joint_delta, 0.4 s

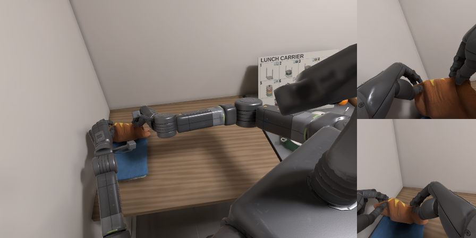R joints 68 7 -78 81 5 -74 123, 628 79 159, 51 45 -73, 80 -56 22, 0, tips 12 39 124, 24 48 125, 5 55 124, -10 43 56, -22 42 51. L joints 32 23 -21 86 27 -20 20, 671 177 156, 68 -38 -63, -68 -2 -73, 0, tips 19 -41 124, 26 -58 127, 7 -55 125, -10 -43 56, -22 -41 51. Torso joints 303. Base. Camera 10 270 764, 60 -40 -69, -58 -81 -4

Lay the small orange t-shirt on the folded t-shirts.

R466484474536470462509500t509542475i492481489m499482490r500500500l500500500 L441568491559521505493499t503459475i492526488m497520488r500500500l500500500 B500500500
